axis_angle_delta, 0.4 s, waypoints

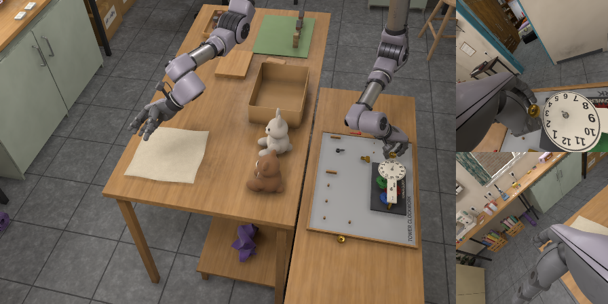R 774 -275 354, 87 -8 -49, -31 -86 -40, 96, tips 15 -12 123, 26 105 124, 5 106 125, -16 106 122, -40 102 103. L 219 385 91, -3 2 -100, 82 -57 -3, 29, tips 15 -25 124, 22 -69 126, 5 -69 125, -11 -40 66, -27 -38 59. Base. Camera 1383 535 1305, -53 -41 -74, -55 83 -6

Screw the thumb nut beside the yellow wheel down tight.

right position: 0.0 0.0 0.0; thumb: 0.0 0.0 0.0
left position: 0.0 0.0 0.0; rotation: -0.39 0.80 -0.46 0.4; gripper: 2.3; thumb: 0.0 -0.3 0.1; index: 0.0 0.5 0.0; middle: 0.0 0.5 0.0; ring: 0.0 0.0 0.0; little: 0.0 0.0 0.0
base: 0.0 0.0 0.0
